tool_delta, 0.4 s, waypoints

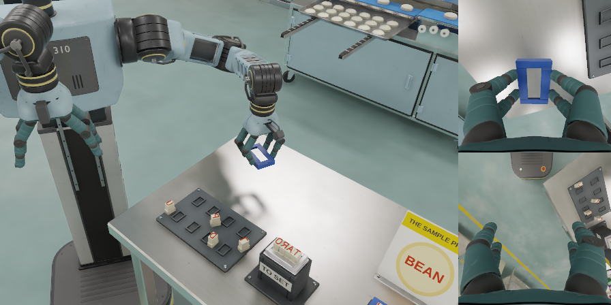R -298 497 616, 0 100 0, 97 0 26, 112, tips 19 -66 131, 19 66 131, -19 66 131, -19 -66 131. L 88 716 878, 0 100 0, -89 0 -45, 44, tips 19 29 130, 19 -31 131, -19 -31 131, -19 29 131. Base. Camera 813, 1 63 78, 100 -2 0

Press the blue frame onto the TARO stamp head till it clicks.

R500500500500500500500 L664559440500500477485t500468486i500549473m500549473r500453473 B500500500
